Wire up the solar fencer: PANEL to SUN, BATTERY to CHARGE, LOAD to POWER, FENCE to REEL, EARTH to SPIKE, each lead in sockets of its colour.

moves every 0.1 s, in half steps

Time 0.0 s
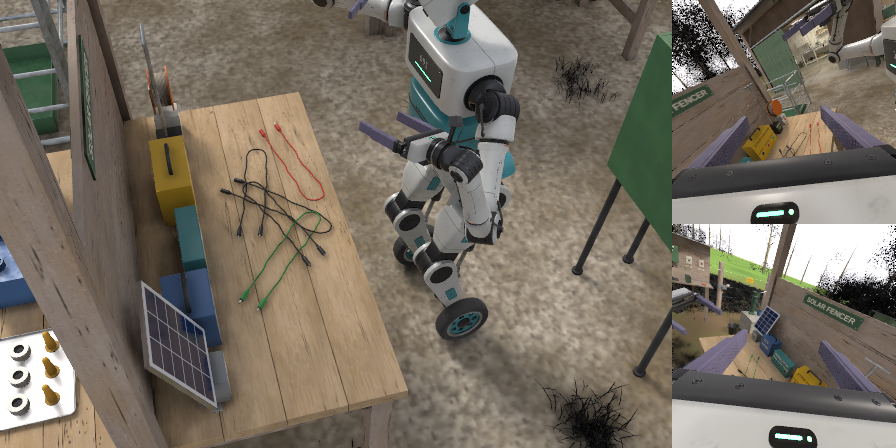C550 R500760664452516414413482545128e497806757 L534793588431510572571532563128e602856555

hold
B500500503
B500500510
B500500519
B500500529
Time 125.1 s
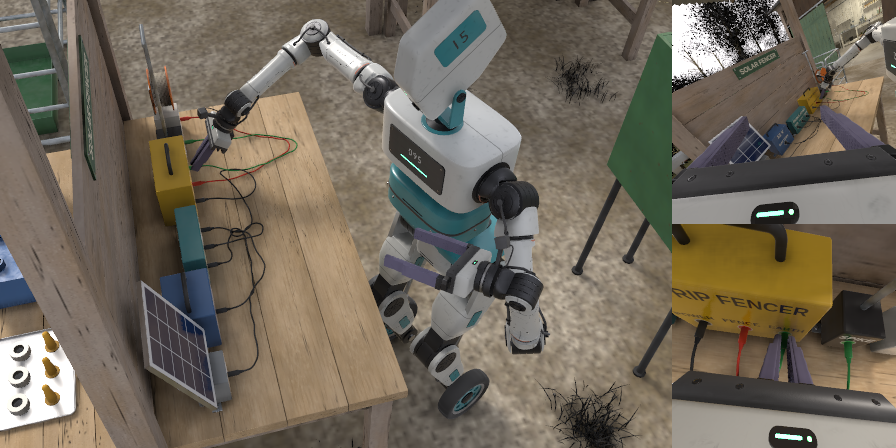C550 R397888643443581486474499597012e493805692 L541793487415510552552532579128e616856473

R499500498
hold
hold
hold
hold
hold
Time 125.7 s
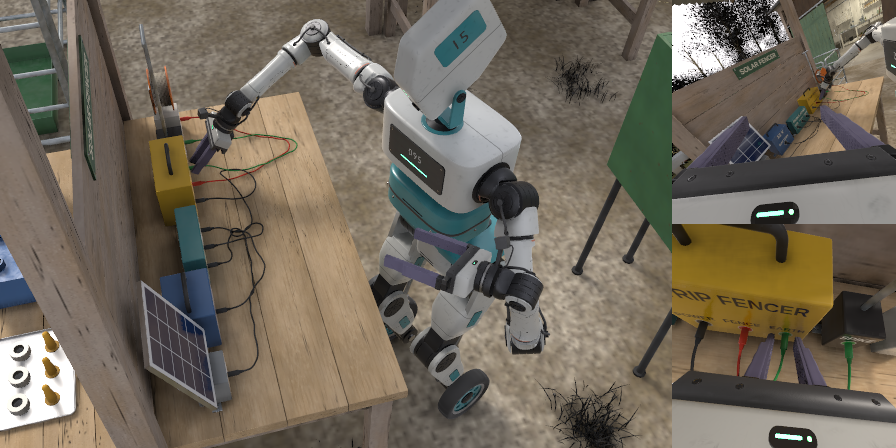C550 R397888643442580486474499597035e493805692 L541793487415510552552532579128e616856473

R508494502
R515486504
R528474505
R537464501500498500504
R548462484500492500500
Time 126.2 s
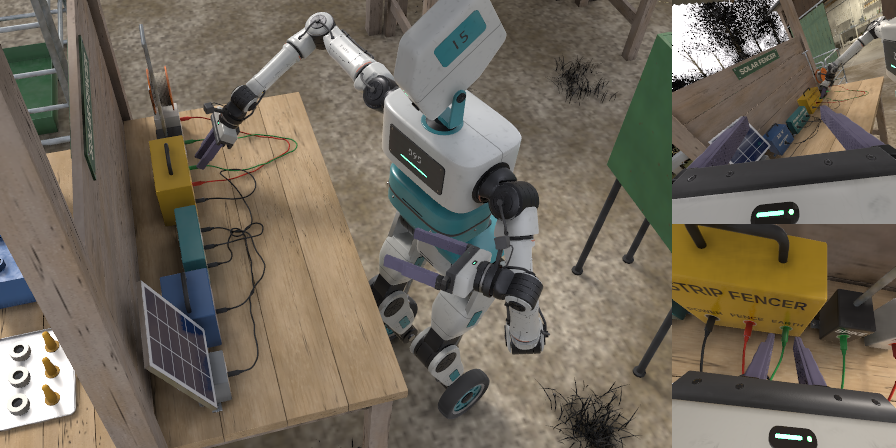C550 R403882643442580485474499597035e497799695 L541793487415510552552532579128e616856473

R553466462498486499512
R556478438498480501500
R557488416499474502521
R559494404499470502500
R560496400497470503508
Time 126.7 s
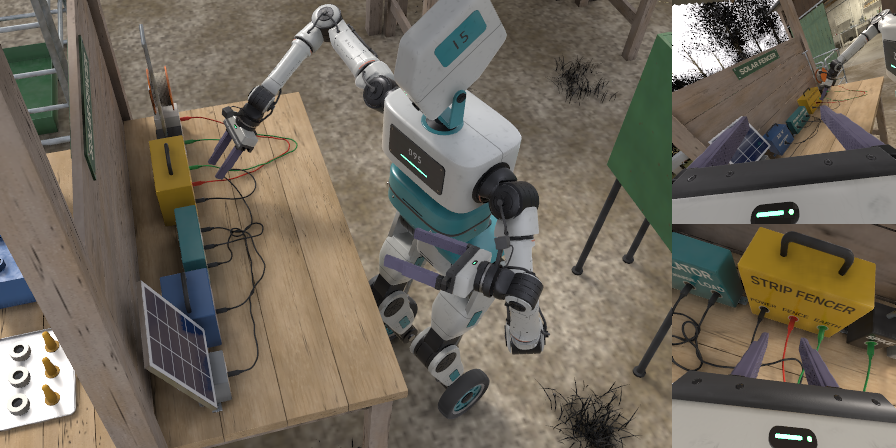C550 R418876625445579473455499589056e501796696 L541793487415510552552532579128e616856473

R560496398497470503500
R560496398497468503509
R560496398496468501500
R562496400496470501509
R562496400498470501500
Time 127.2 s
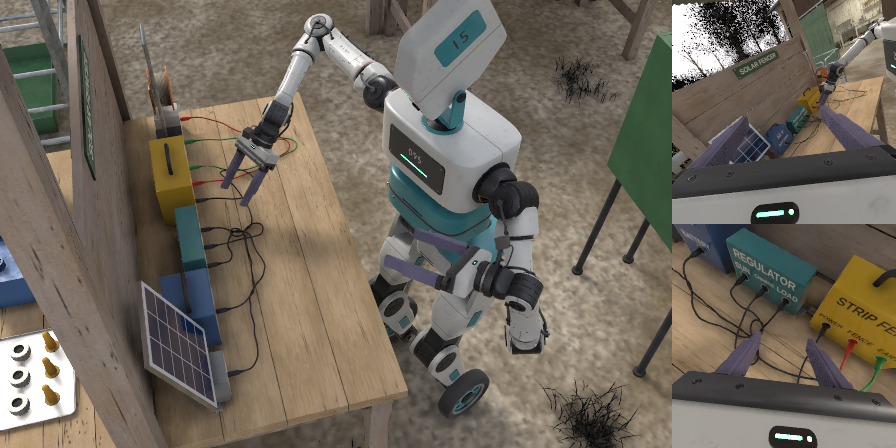C550 R435875597453577456431500573082e494802693 L541793487415510552552532579128e616856473

R559496402498470501506
R555496411496472501500
R547496424496476501500
R533498445498482501500
R519498468498490501500
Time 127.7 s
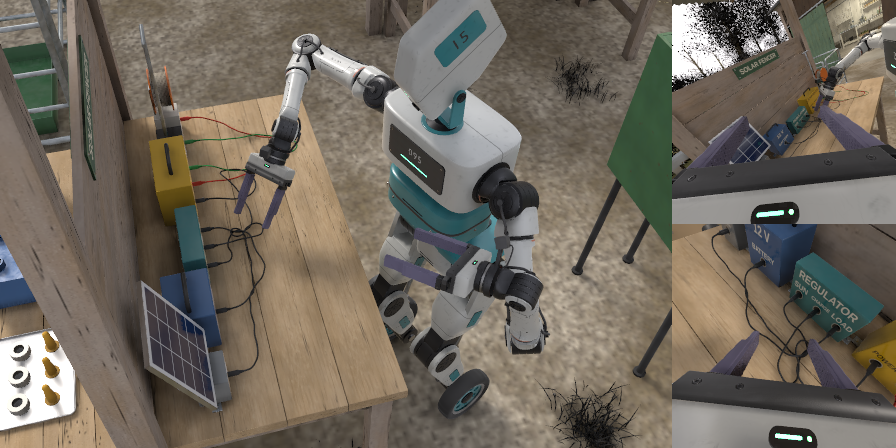C550 R448874575464575445416500555088e486814686 L541793487415510552552532579128e616856473

R508498486498496499500
R503500495500498500503
hold
hold
hold
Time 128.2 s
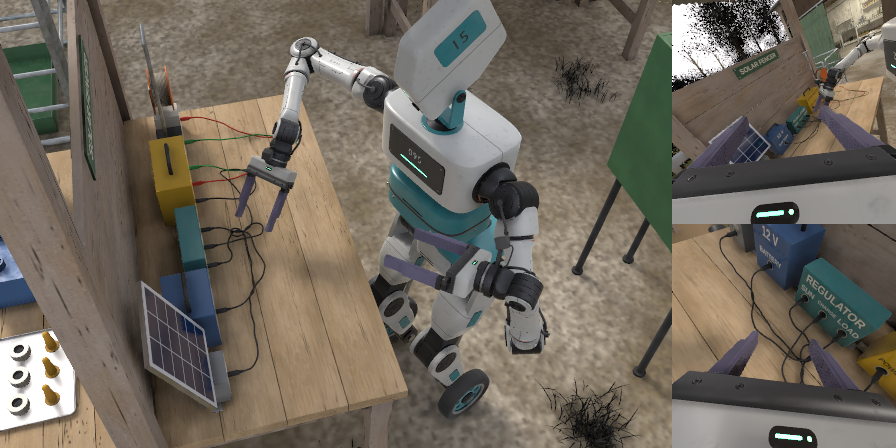C550 R449874573465575444415500553091e485815685 L541793487415510552552532579128e616856473

hold
hold
hold
hold
hold
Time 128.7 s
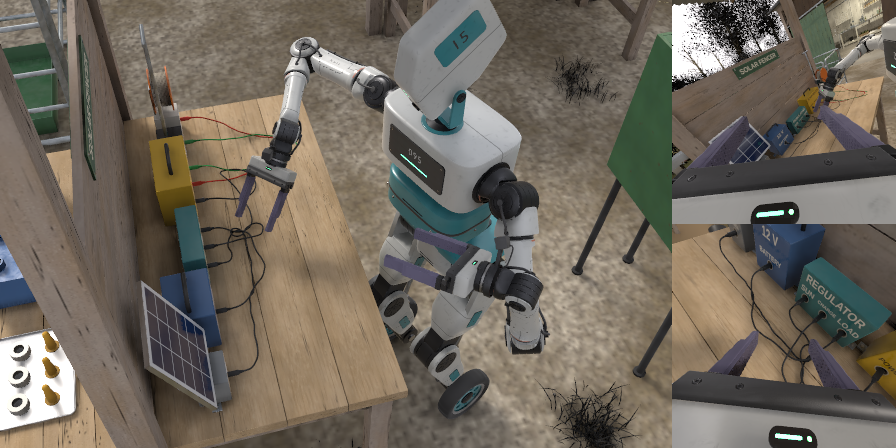C550 R449874573465575444415500553091e485815685 L541793487415510552552532579128e616856473

hold
hold
hold
hold
hold
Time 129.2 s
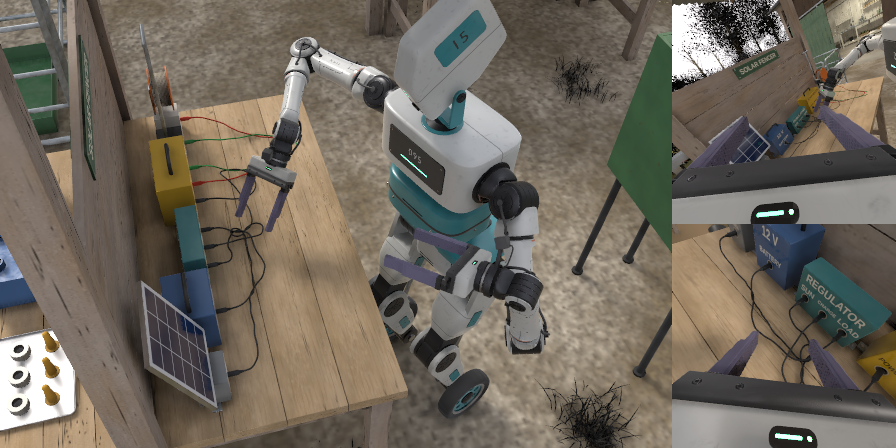C550 R449874573465575444415500553091e485815685 L541793487415510552552532579128e616856473

done
